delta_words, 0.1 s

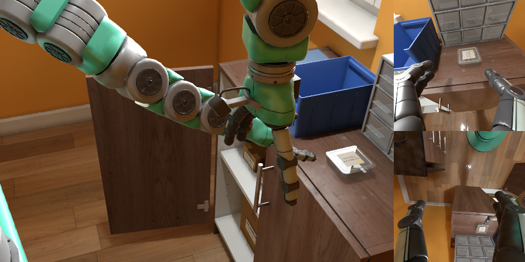R 95 440 516, 0 100 0, -44 0 90, 126, tips 0 -75 146, 12 74 147, -12 74 147. L 224 608 799, 85 45 28, 23 16 -96, 97, tips 0 58 145, 12 -57 146, -12 -57 147. Camera 1056, 0 60 80, 100 0 0

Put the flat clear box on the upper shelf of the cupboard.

R right 0 tipaway 0 L right 34 down 9 near 14 ccw 1 tipright 1 open 1t500500500i500500501m500500500
